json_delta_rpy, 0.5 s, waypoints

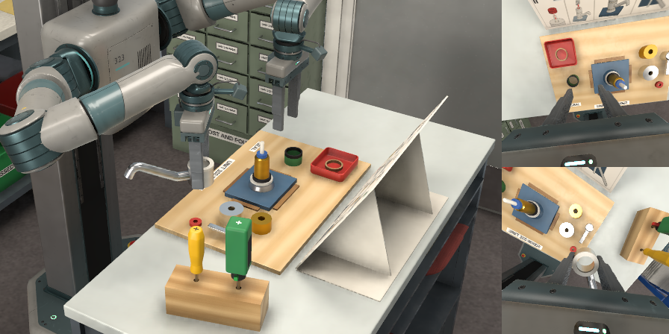R 537 -312 180, 2 1 -100, 39 -92 0, 53. L 559 18 159, 0 0 -100, 1 -100 0, 63. Camera 1344 -1508 1150, -42 72 -55, 86 51 1

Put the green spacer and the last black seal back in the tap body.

{"right": {"position": {"x": -0.2, "y": -0.4, "z": 0.6}, "rotation": {"roll": -0.3, "pitch": 0.2, "yaw": 0.0}, "grip": 0.34}, "left": {"position": {"x": 2.3, "y": 46.2, "z": -81.3}, "rotation": {"roll": 0.2, "pitch": 0.2, "yaw": 0.0}}}
